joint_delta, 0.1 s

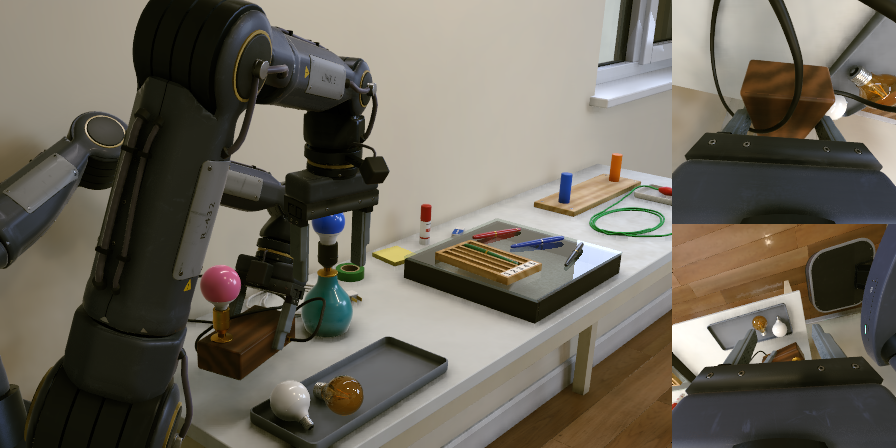R joints -38 21 -21 91 -11 75 121, 439 -121 305, 0 2 -100, -99 17 0, 80. L joints 9 68 32 58 -32 94 -139, 519 115 91, -49 -13 -86, 26 -97 0, 80. Torso joints 530. Camera -278 -789 696, 70 64 -33, 68 -73 2

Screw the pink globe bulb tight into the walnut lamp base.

R506492496507496499492500 L505526490490470505438490
